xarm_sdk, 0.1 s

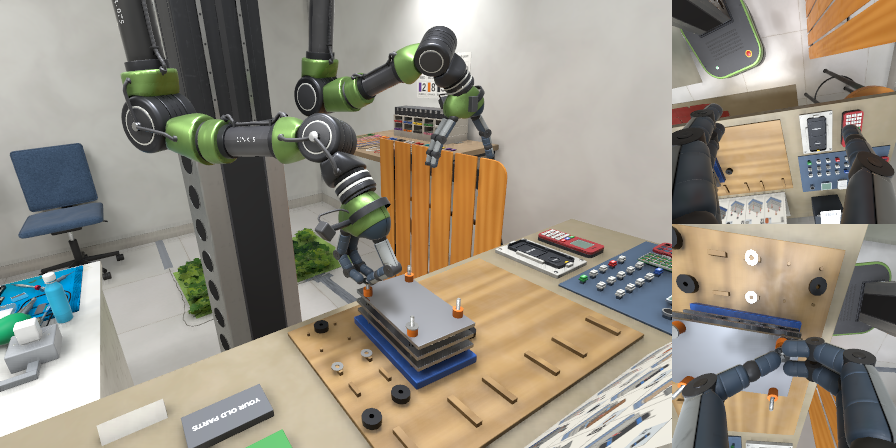R 457 -81 101, 0 1 -100, -100 -1 0, 1, tips 0 -12 129, 12 7 130, -12 6 130. L 371 320 221, 0 0 -100, 44 90 0, 126, tips 0 75 145, 12 -74 147, -12 -74 147. Base. Camera 857 -473 429, -71 60 -37, 66 75 -7
right.set_servo_cartesian([457.0, -80.6, 101.1, 179.9, 0.6, -89.6])
right.set_gripper_position(6)
right.move_thumb(0.0, -11.7, 129.1)
right.move_index(11.5, 6.8, 130.2)
right.move_middle(-11.5, 5.8, 130.4)
left.set_servo_cartesian([371.3, 320.2, 221.4, 179.8, -0.2, 153.7])
left.set_gripper_position(850)
left.move_thumb(0.0, 75.2, 145.4)
left.move_index(11.5, -74.1, 146.5)
left.move_middle(-11.5, -74.1, 146.5)
base.move(0.0, 0.0, 0.0)

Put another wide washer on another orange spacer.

right.set_servo_cartesian([456.0, -80.6, 95.5, 179.9, 0.6, -89.6])
right.move_thumb(0.0, -11.7, 128.1)
right.move_index(11.5, 8.8, 130.2)
right.move_middle(-11.5, 8.8, 130.4)
left.set_servo_cartesian([371.1, 320.2, 221.5, 179.8, -0.2, 153.7])
base.move(0.0, -0.1, 0.0)
